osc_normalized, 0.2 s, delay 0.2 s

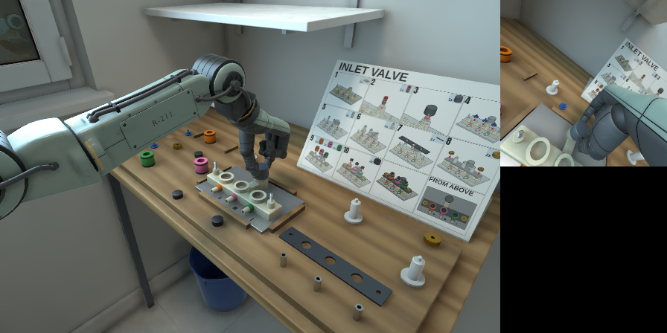R 426 -436 82, 1 0 -100, 62 -79 0, 13, tips 12 33 147, 22 78 150, 8 52 79, -14 50 71. Base. Camera -176 -351 448, 85 -8 -52, -11 -99 -2

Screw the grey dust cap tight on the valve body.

[0.000, 0.000, 0.000, -0.004, -0.005, -0.010, 1.00, 0.009, 0.002, 0.004, 0.000, 0.000, 0.000, 0.000, 0.002, -0.007, 0.000, 0.000, 0.000, 0.000, 0.000, 0.000]
